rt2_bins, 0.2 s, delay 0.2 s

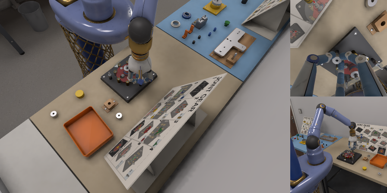R 459 -127 924, 0 -2 -100, -97 -26 0, 16, tips 0 -17 146, 10 5 144, -12 16 146. Base. Camera 737 -417 1517, -30 36 -88, 73 68 3

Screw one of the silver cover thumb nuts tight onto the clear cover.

0 128 128 128 127 128 92 252 128 128 128 131 126 130 128 128 128 128 128 128
